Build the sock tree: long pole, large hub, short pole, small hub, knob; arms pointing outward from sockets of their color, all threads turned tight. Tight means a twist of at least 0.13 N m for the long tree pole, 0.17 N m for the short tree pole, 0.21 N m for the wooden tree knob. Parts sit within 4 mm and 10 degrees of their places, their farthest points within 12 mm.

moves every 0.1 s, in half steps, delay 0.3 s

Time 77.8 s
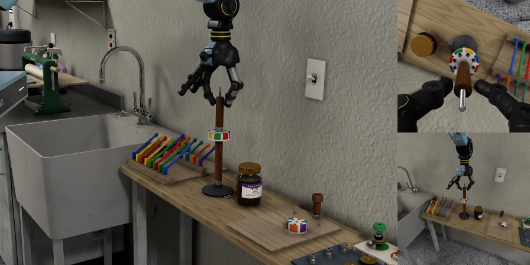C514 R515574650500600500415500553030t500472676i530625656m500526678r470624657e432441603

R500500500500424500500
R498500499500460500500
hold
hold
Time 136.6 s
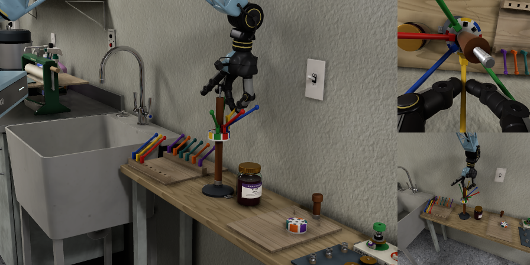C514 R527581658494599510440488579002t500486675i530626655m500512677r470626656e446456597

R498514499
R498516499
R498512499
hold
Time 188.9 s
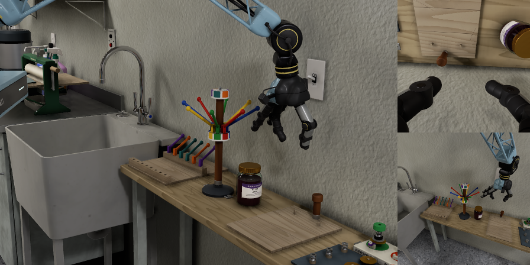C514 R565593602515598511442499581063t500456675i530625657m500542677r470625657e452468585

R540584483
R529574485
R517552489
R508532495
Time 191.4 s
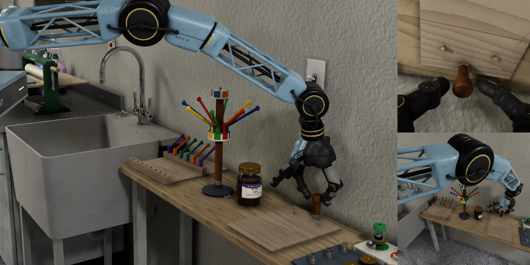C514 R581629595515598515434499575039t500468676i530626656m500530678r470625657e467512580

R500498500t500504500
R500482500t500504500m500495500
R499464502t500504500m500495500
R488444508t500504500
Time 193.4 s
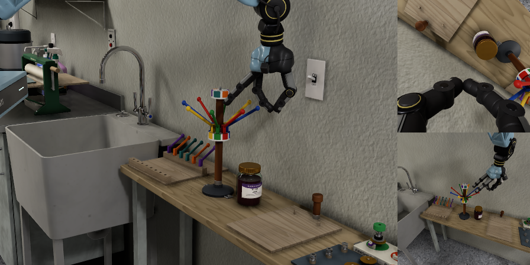C514 R549569616508598519407500536000t500488676i530625657m500508679r470625657e442453578

R439436554501472503500t500503499i500493506r500493506
R434444561499474502500m500495498r500493505
R432454567500476500500i500498502r500496503
R435472570502478501500i500501499r500500499
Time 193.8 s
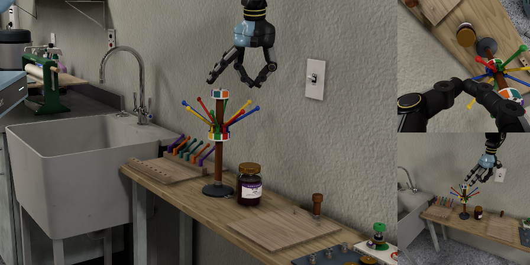C514 R536553627503598520401501514000t500488676i530619662m500507678r470619661e432442579

R441490567501480503500t500502499m500496498r500498501
R456508554501486503500r500497502
R471514536499492502500
R487510517500496500500
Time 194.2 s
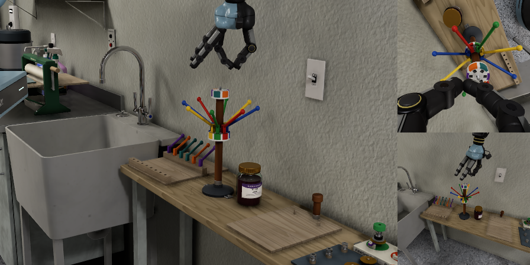C514 R522544641500598520400501496000t500488676i530614666m500507678r470614666e424434583

hold
hold
R500500500
R503502499t500501499i500505496
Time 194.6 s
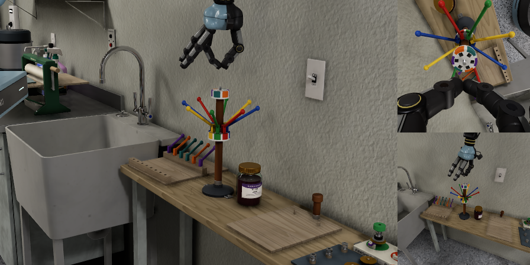C514 R515546649498598520401501488000t500488676i530613667m500507678r470611668e423433585

R520506486500504500500t500495500m500504500r500503498
R541510470500508500500t500485500i500509492m500517500r500509493e522518498
R562520453502514501500t500478500i500509492m500525500r500513490e533528493
R575528443502518501500i500509492m500522500r500511491
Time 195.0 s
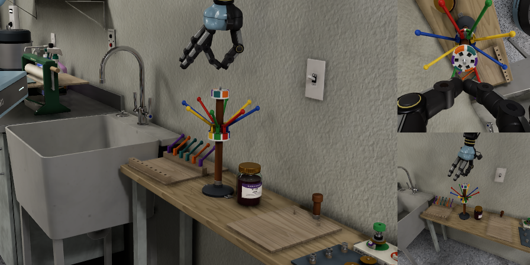C514 R515546649498598520401501488000t500488676i530613667m500507678r470611668e423433585

R580538436500522500500
R578544435498524499500i500507494
R573548437498526499500i500507494
R569552440501528498500m500500501
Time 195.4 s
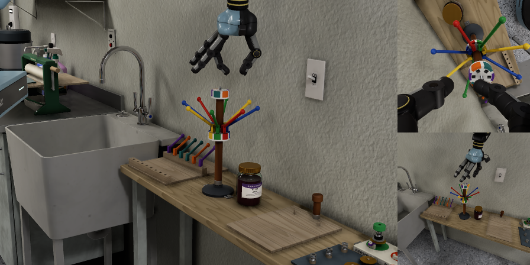C514 R527550640499598521400500498034t500470676i530617664m500528678r470622659e430439583

R567560440501528498500m500499500
R567564442501528498500m500499500
R563568445499530497500t500501500
R561570446499530497500
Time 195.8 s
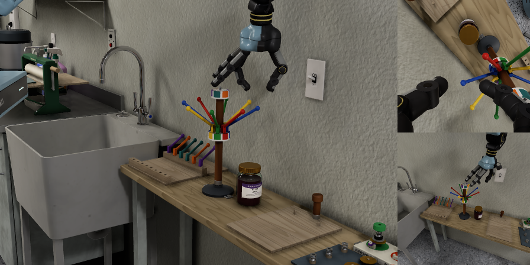C514 R543560627502598521401499517045t500465676i530623659m500533678r470624657e439450581

R558574449499530497500
R555578450501530498500
R552582453501530498500
R549584454499528497500
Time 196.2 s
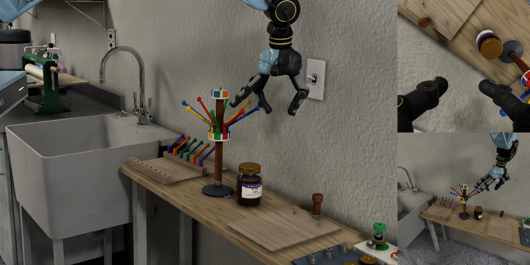C514 R557574615507598520407499537044t500465676i530625657m500532678r470624657e448462579

R545588459499526497500
R541592464499526497500
R538596467499524497500
R534594472501520498500
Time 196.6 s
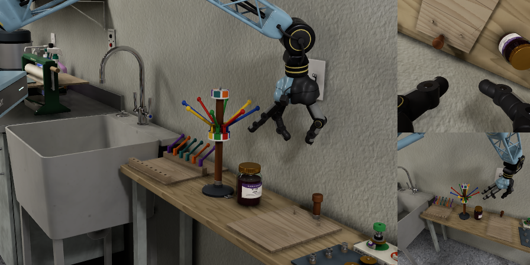C514 R569592604511598518418499557043t500466676i530625657m500532678r470624657e457478578

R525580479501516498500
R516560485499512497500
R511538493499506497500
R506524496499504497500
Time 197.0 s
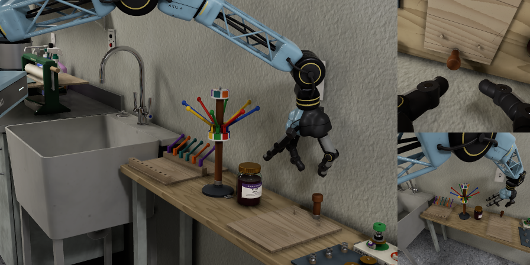C514 R577612597513598516429498570043t500466676i530625657m500532678r470624657e463496578

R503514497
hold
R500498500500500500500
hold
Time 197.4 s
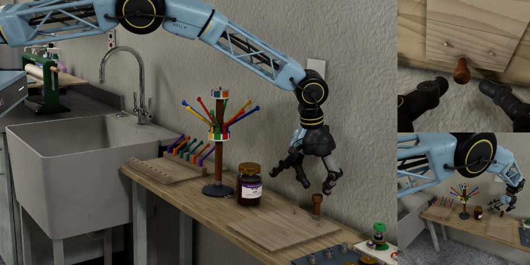C514 R580622594515598515433499574043t500466676i530625657m500532678r470624657e466504578

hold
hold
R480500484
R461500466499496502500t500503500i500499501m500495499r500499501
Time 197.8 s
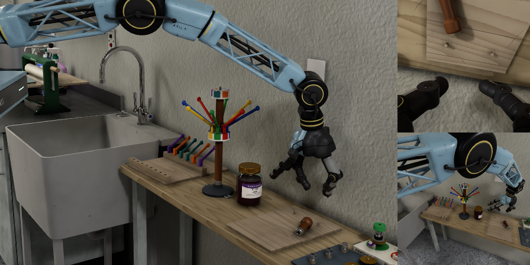C514 R580622594515598514434499575043t500466676i530625657m500532678r470624657e466505578

R445502452489480511500t500501500i500500499m500499500r500501500
R441508452478464519500e500490511
R452516463475464521500e504504523
R467514475482472515500i500505496e505508521
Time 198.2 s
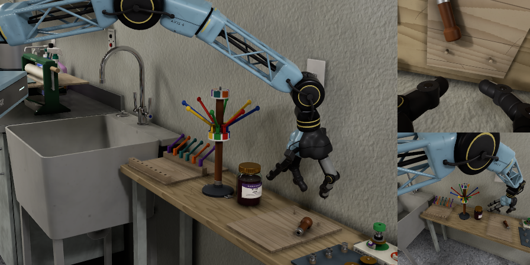C514 R576622590515598514433500574042t500466676i530625657m500532678r470624657e464500575

R482510485490484509500i500505496
hold
Rr500502498
hold
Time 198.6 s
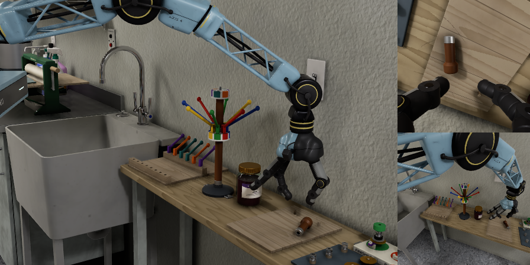C514 R566625582502600502417500556040t500467676i530620661m500531678r470623658e464499577

R501502498
R514514492
R527528485498498499500
R531538486498496499500
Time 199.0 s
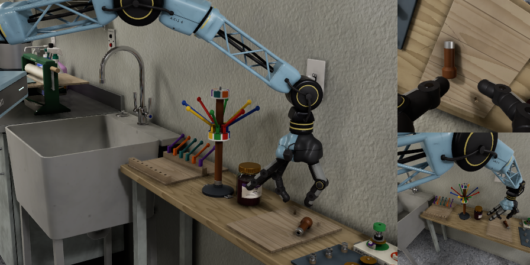C514 R565625581500600501416499554040t500467676i530625657m500531678r470623659e464500578

R524536494498496499500
R513522499
hold
hold
